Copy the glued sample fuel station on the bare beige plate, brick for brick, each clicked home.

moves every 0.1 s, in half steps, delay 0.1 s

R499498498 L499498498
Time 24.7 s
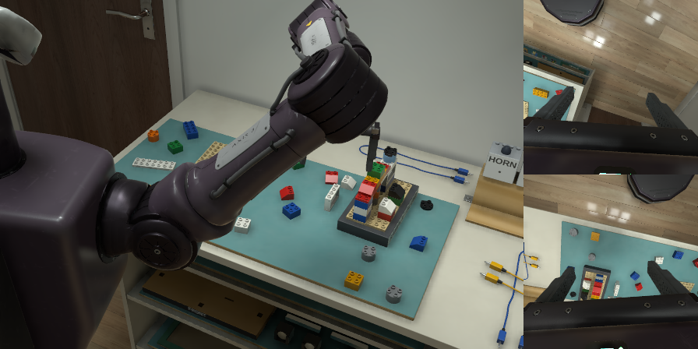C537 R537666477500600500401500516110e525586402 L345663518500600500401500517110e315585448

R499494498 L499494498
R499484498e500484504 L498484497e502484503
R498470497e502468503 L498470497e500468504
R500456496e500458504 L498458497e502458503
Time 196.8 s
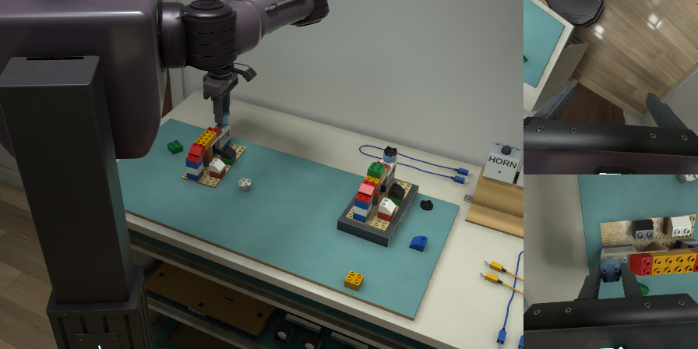C537 R476719601500600500461500408030e524618554 L331634576500600500400500494110e318556501

R500512497
hold
R501500494
R503500495
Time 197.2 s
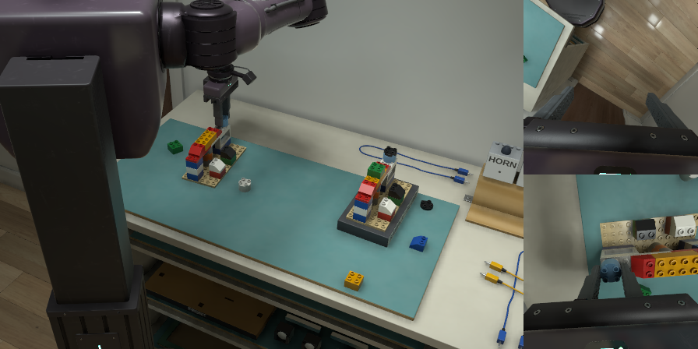C537 R476721601500600500460500408030e524619554 L331634576500600500400500494110e318556501

R502498499
R500498500
R500500500
R500504497
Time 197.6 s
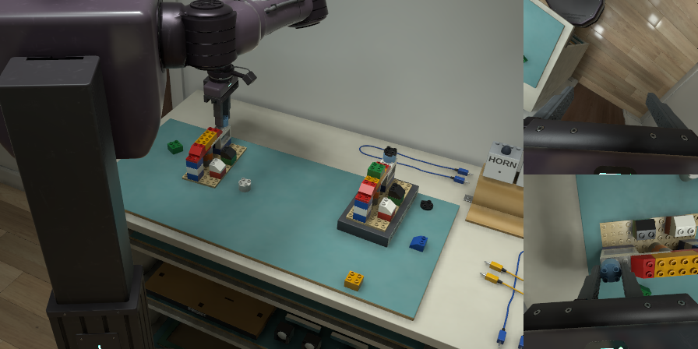C537 R476721601500600500460500408030e524619554 L331634576500600500400500494110e318556501

R502512496
R502518496
hold
hold
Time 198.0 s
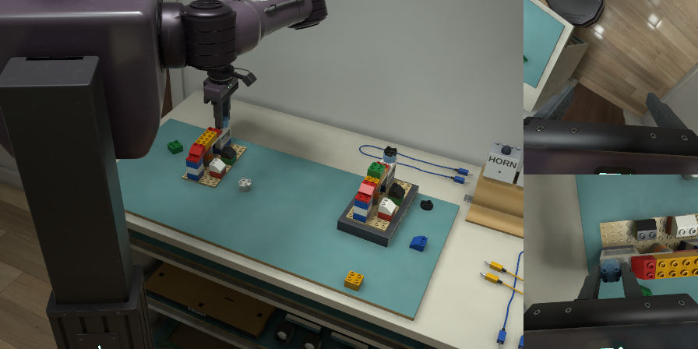C537 R476722601500600501460501408030e524620555 L330634576500600500400500494110e318556501

hold
R502506496500500500510
R500500497500500500513
hold
hold
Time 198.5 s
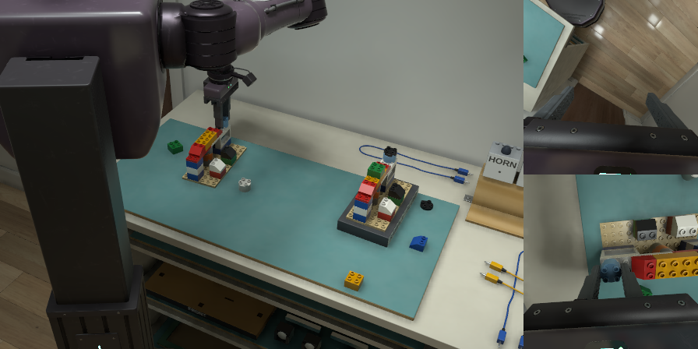C537 R476722601500600500460500408030e524620554 L331634576500600500400500494110e318556501

hold
hold
hold
R500498497
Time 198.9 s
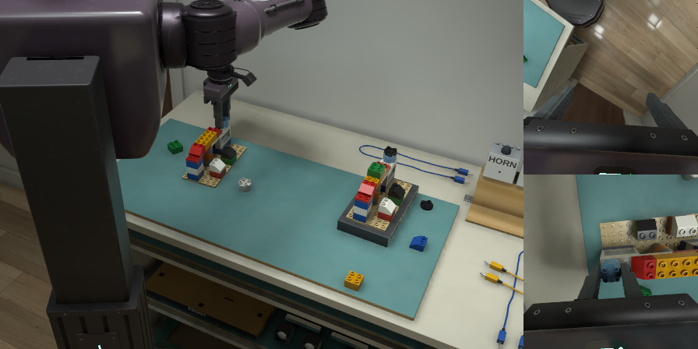C537 R476722601500600500460500408041e524620555 L331634576500600500400500494110e318556501

hold
R502494499500500500500
R502482499
R499468498
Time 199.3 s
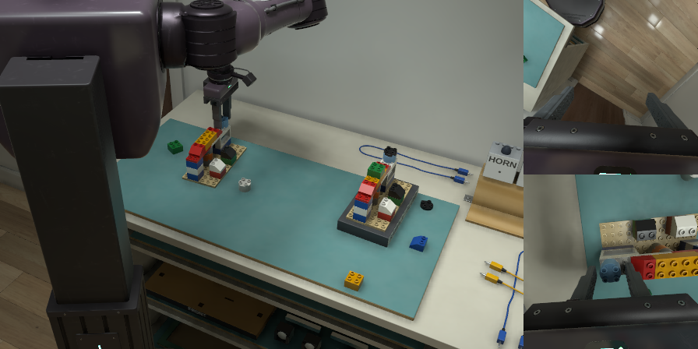C537 R476721601500600500460500408043e524619554 L331634576500600500400500494110e318556501

R491460495500496500500
R481462495500490500500
R469476494500478500500
R460492492500464500500
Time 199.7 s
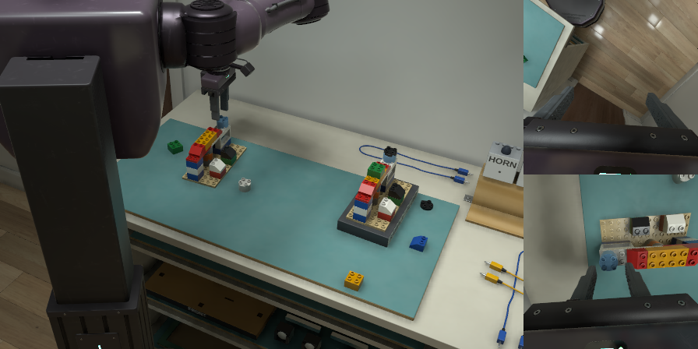C537 R473713601500600501466501406043e523616555 L331634576500600500400500494110e318556501

R454504491500454500500
R448512491500448500500e459496526
R441524488500442500500
R436534488500436500500
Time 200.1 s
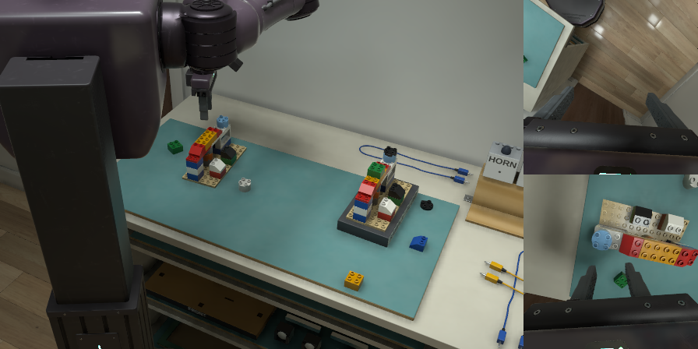C537 R462715599500600500501500400043e516616560 L331634576500600500400500494110e318556501

R436544488500438500500
R441546488500442500500
R450544492501450502500
R461544493501462502500
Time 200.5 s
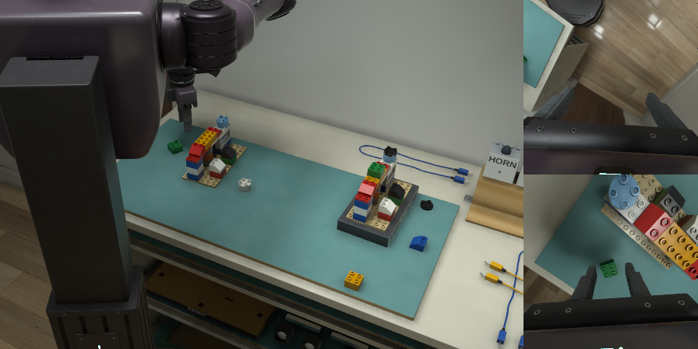C537 R450724598500600500541500409043e506619564 L330634576500600500400500494110e318556501

R477540493500480500500
R488536494500494500500
R496520498
R500506497
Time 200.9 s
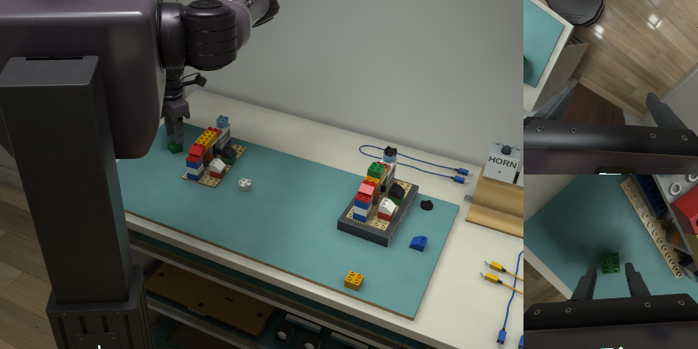C537 R443733597500600500557500418043e498624566 L330634576500600500400500494110e318556501

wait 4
R503498497
hold
hold
hold
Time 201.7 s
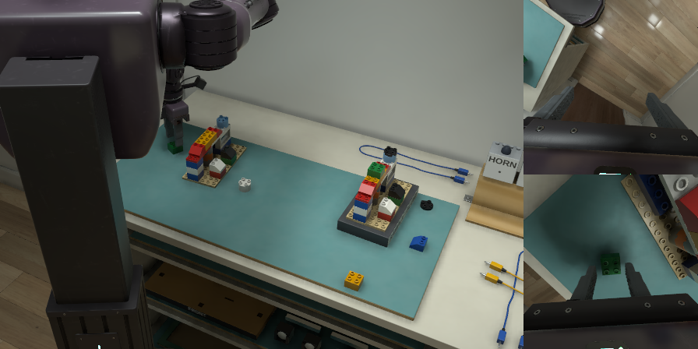C537 R443734597500600500557500418043e498624566 L330634576500600500400500494110e318556501

R502508499
R500516497
R502520496e484508503
R502520496
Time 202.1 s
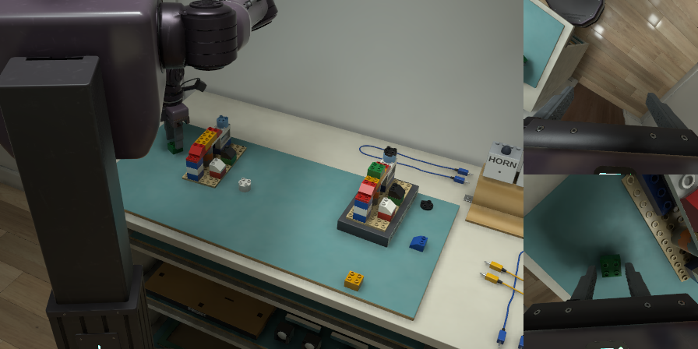C537 R443737596500600500557500418043e497626566 L330634576500600500400500494110e318556501

R500514497
R503510497500498500460
R502504499500498500460
R502500499501500502460
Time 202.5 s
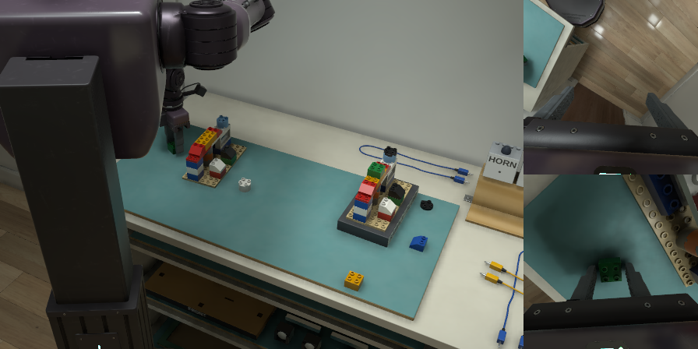C537 R443739596500600500558500418038e496627566 L330634576500600500400500494110e318556501

R502498499501500502462
R503498497500500500500
hold
R502494499
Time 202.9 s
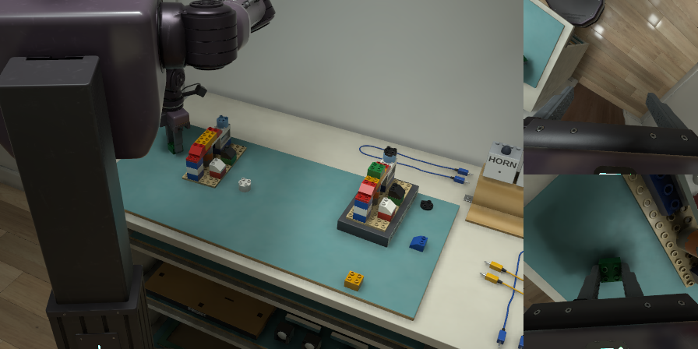C537 R443739596500600500558500418031e496627566 L330634576500600500400500494110e318556501

R503478497
R508458494
R520442484500490500500
R534432475500480500500
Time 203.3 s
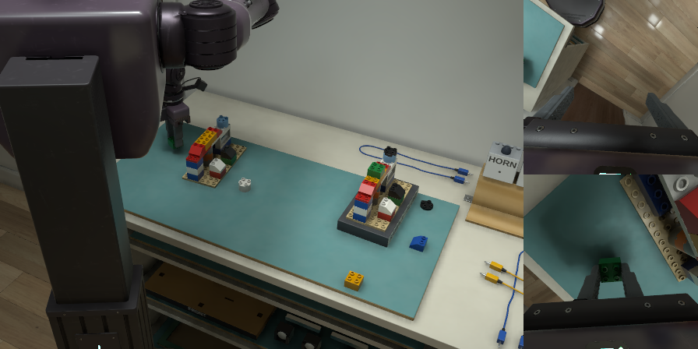C537 R445731595500600500560500420031e501622565 L330634576500600500400500494110e318556501

R549420465500468500500
R560414456498458501500
R566422451497452500500e572440467
R566440451499452498500e563452464
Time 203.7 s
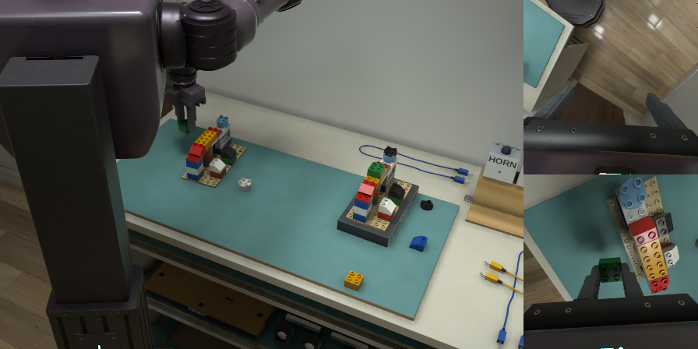C537 R457714586500600500581500441031e517609560 L331634576500600500400500494110e318556501

R557466456500460500500e552470465
R545492466498472501500
R526514481497484500500
R509528492
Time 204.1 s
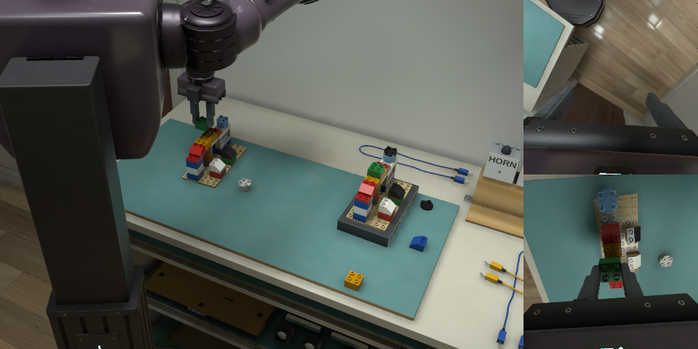C537 R467711579500600500592500461031e526606553 L331634576500600500400500494110e318556501

R503522497
hold
R500498497503500500500
hold
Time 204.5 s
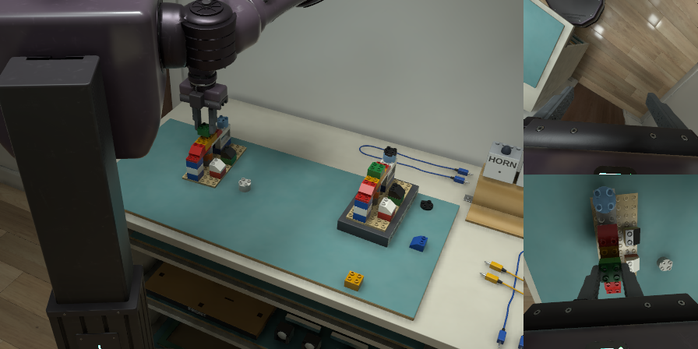C537 R467714579500600500592500461031e526607554 L330634576500600500400500494110e318556501

hold
R503508497
R503516497
R502512499
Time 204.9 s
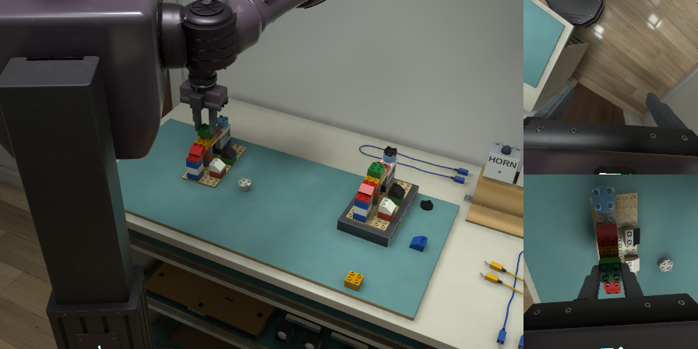C537 R467716579500600500592500461031e526608554 L331634576500600500400500494110e318556501

R498504501
R497500497
R498500494
R502500496
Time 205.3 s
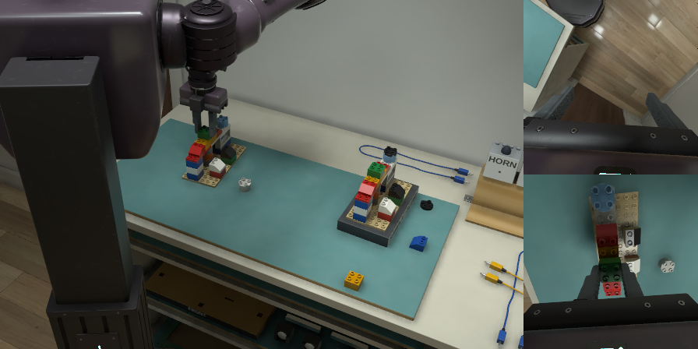C537 R467716579500600500592500461031e525608554 L331634576500600500400500494110e318556501

R504500499
R504502499
R502506499
R502512499
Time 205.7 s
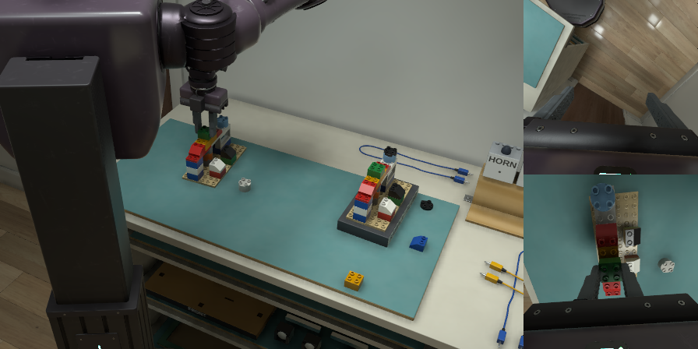C537 R467716579500600500592500461031e525608554 L330634576500600500400500494110e318556501

R503518497
R503520497
hold
hold
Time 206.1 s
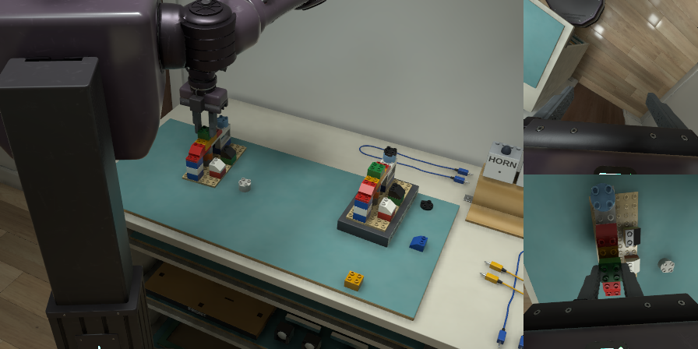C537 R467716579500600500592500461031e525608554 L330634576500600500400500494110e318556501

hold
R502508499
R502498499
R501498502
